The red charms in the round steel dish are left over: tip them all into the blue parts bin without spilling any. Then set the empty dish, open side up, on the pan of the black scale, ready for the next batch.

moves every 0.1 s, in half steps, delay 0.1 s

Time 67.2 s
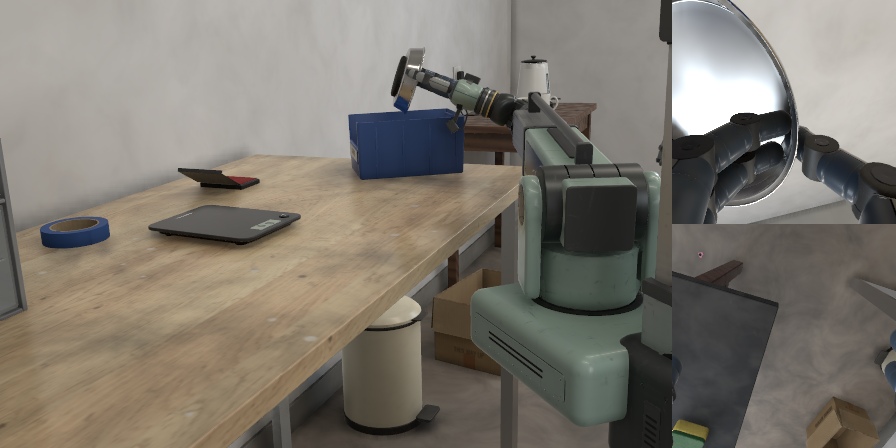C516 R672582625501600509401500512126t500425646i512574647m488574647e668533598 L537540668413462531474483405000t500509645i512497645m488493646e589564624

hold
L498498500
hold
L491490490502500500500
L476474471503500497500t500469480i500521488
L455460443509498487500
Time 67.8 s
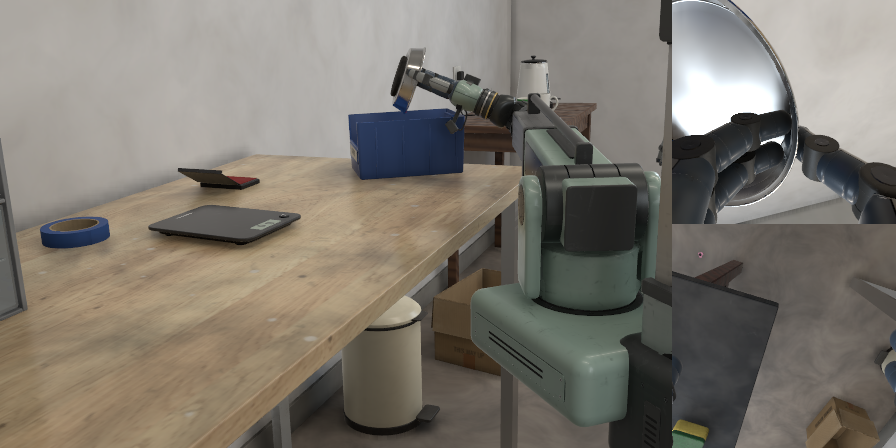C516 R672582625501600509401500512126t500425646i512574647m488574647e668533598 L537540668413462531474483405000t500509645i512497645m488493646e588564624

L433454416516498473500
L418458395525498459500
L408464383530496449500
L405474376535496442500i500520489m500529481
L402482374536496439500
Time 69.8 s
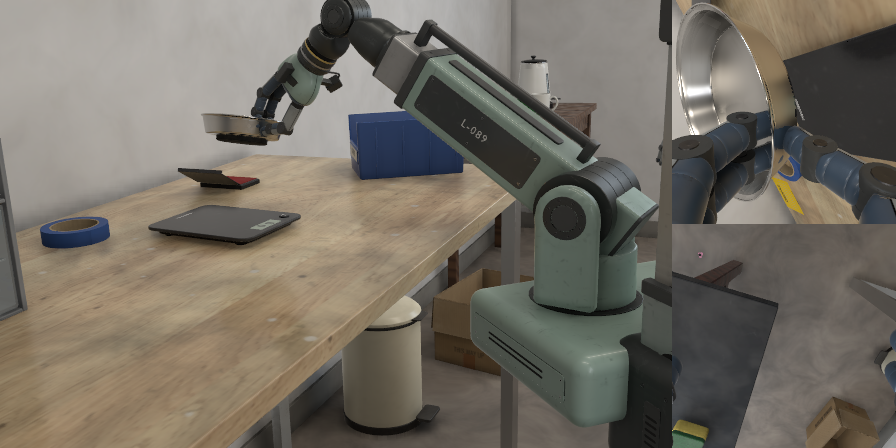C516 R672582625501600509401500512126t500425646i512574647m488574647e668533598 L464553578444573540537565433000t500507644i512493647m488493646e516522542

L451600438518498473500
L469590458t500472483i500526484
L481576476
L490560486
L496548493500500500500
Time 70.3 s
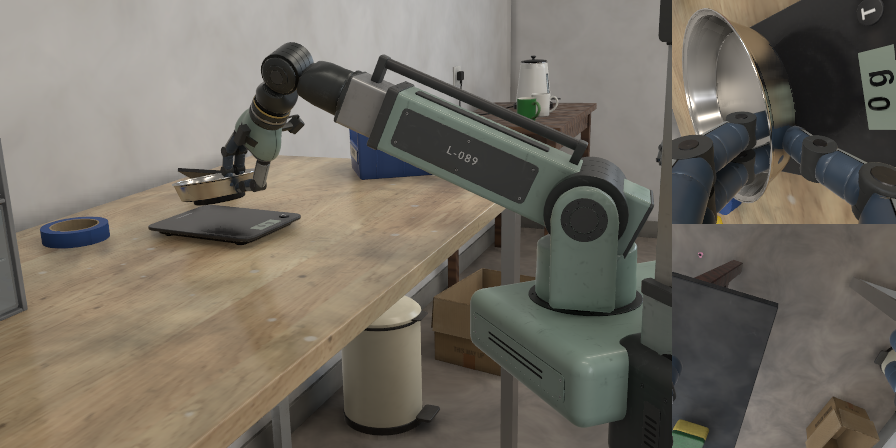C516 R672582625501600509401500512126t500425646i512574647m488574647e668533598 L454573566459577548550563441000t500507644i512493647m488493646e501536529

L499536496
L501528498
L500520500
L500512500
hold
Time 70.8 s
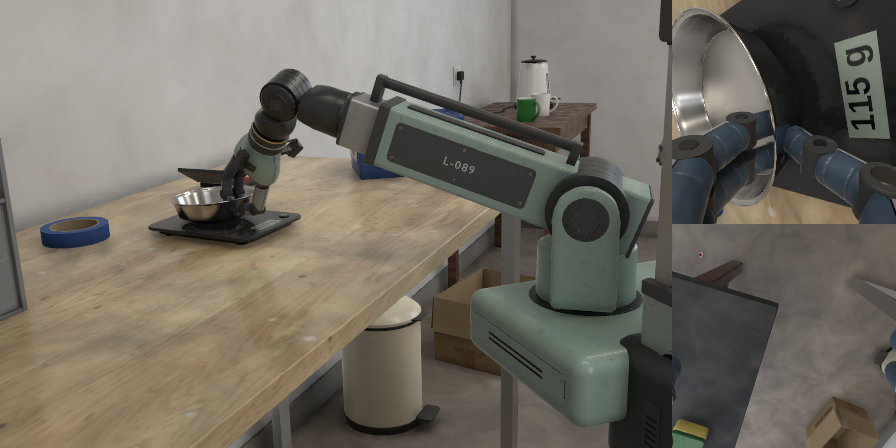C516 R672582625501600509401500512126t500425646i512574647m488574647e668533598 L453582565459578548551563441000t500507644i512493647m488493645e501542528

hold
hold
Lt500479488i500521489m500522487
Lt500492497i500507497m500508497
Lt500501500i500499500m500499500
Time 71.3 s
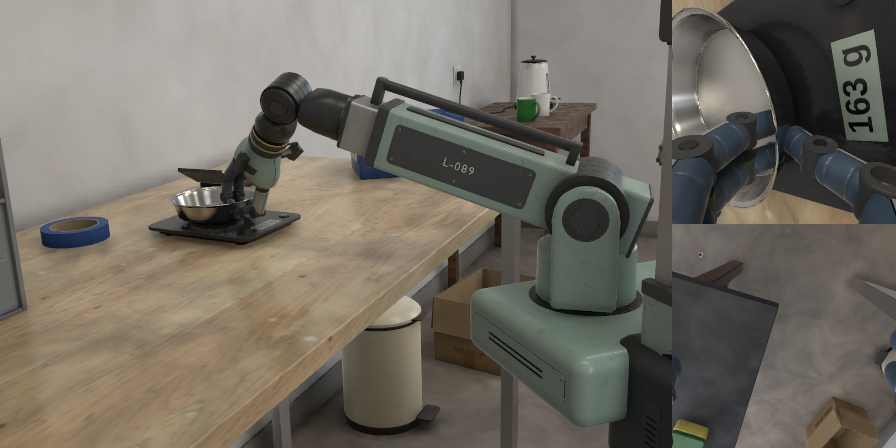C516 R672582625501600509401500512126t500425646i512574647m488574647e668533598 L453582565459578548550563441000t500507644i512493647m488493645e501543528

Lt500503500i500497500m500497500
Lt500505500i500495500m500495500
Lt500518500i500481499m500482500
Lt500531500i500472499m500472500
L500500500t500523500i500477499m500477500
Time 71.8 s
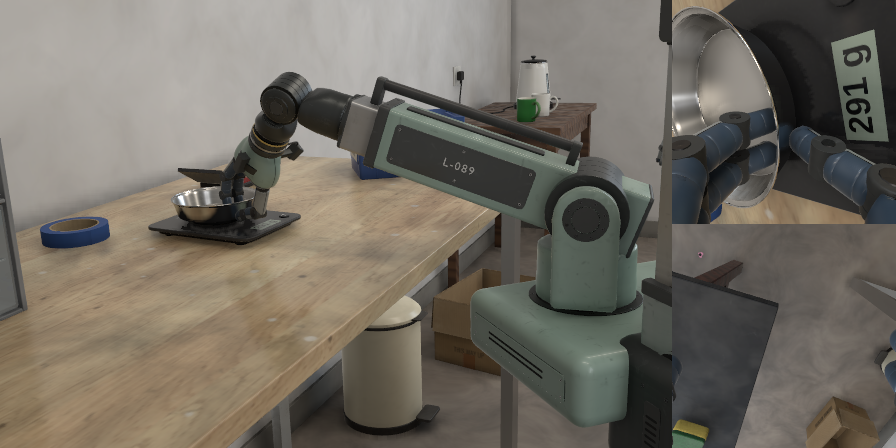C516 R672582625501600509401500512126t500425646i512574647m488574647e668533598 L453582565459577548550563441011t500515645i512487647m488487646e501543528

Lm500486500
Lt500510501
Lt500511502
Lt500512502
Lt500513502
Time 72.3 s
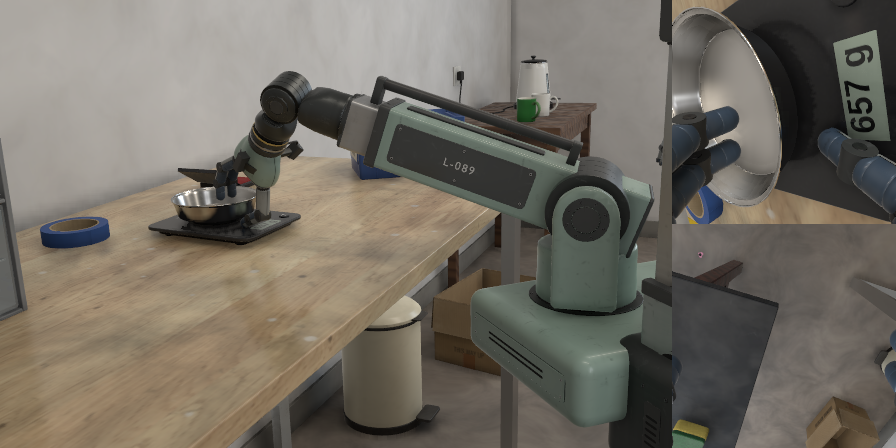C516 R672582625501600509401500512126t500425646i512574647m488574647e668533598 L453582565459577548550564441049t500530644i512464646m488464646e501543528

L500504500498500499500t500515502
Lt500516502
Lt500517502
L501502498t500518502
L505494495t500519502
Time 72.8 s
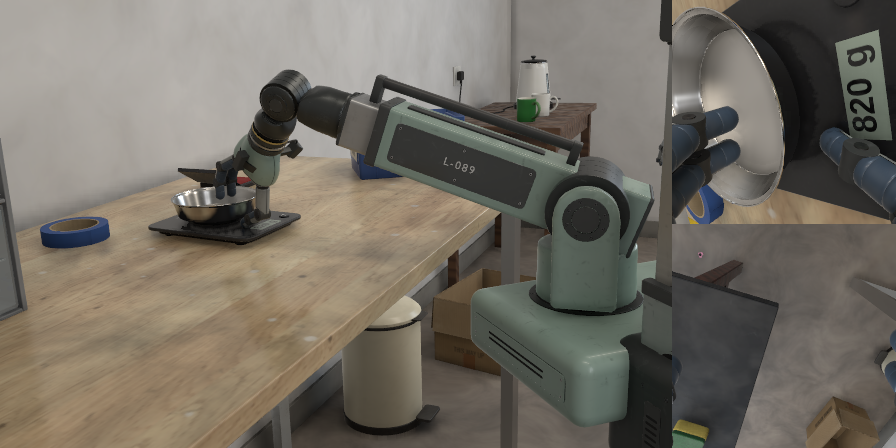C516 R672582625501600509401500512126t500425646i512574647m488574647e668533598 L453582565459578548550563441051t500532644i512464646m488464646e500542528

L508480492
L513458486498500499500t500518501
L518436481497500497500t500514500
L522408474495500495500t500503499
L526390471495500495500t500490499
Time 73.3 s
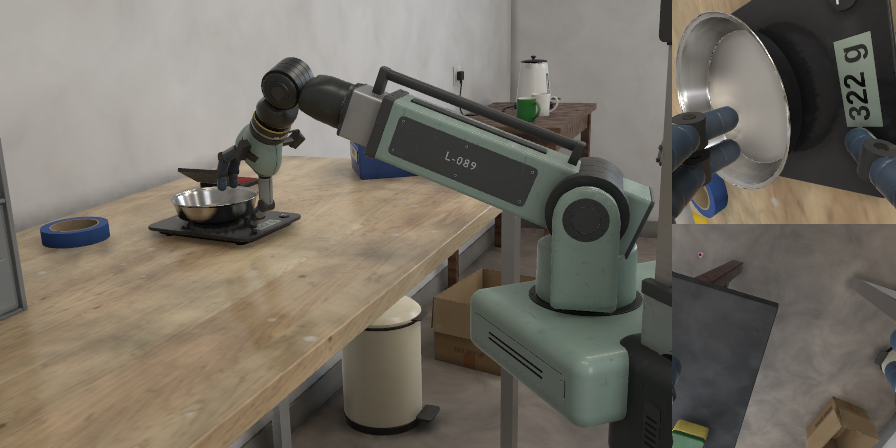C516 R672582625501600509401500512126t500425646i512574647m488574647e668533598 L455576563460578547551562440069t500550646i512464646m488464646e501537527

L526382471495500495500t500487499
L526386473495500495500
L523400476
L518420481t500498500
L511450487
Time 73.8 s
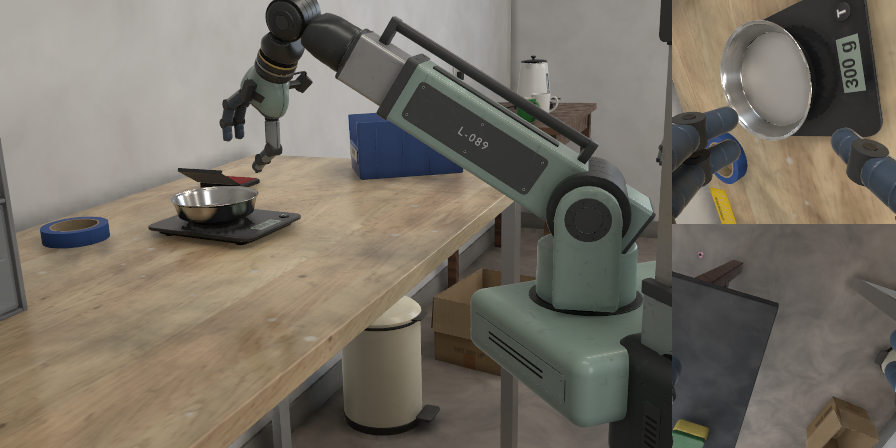C516 R672582625501600509401500512126t500425646i512574647m488574647e668533598 L460554557462581544553558438057t500538645i512464646m488464646e503518524

L505474495
hold
hold
hold
hold
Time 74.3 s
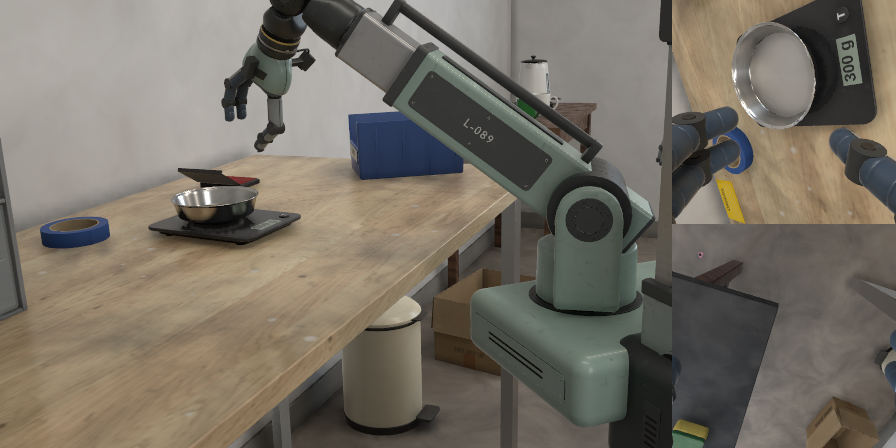C516 R672582625501600509401500512126t500425646i512574647m488574647e668533598 L461547555463582544553558438057t500538645i512464646m488464646e504512523

hold
hold
hold
hold
hold
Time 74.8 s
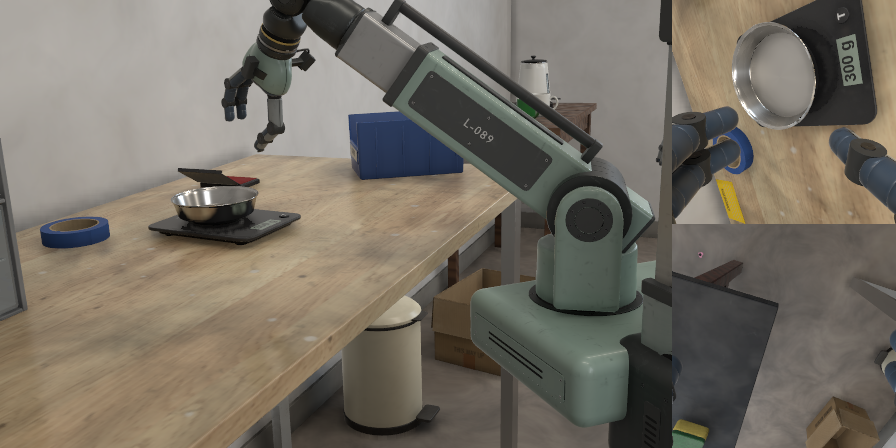C516 R672582625501600509401500512126t500425646i512574647m488574647e668533598 L461547555463582544553558438057t500538645i512464646m488464646e504512523

hold
hold
hold
hold
hold
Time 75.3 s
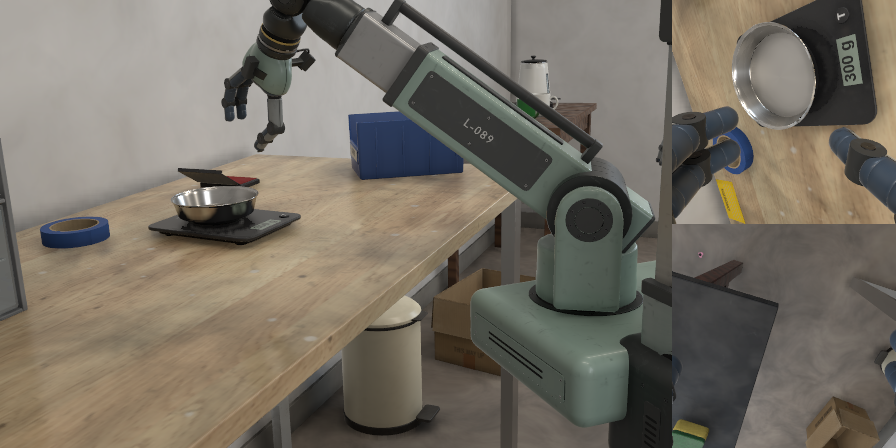C516 R672582625501600509401500512126t500425646i512574647m488574647e668533598 L461547555463582544553558438057t500538645i512464646m488464646e504512523

done
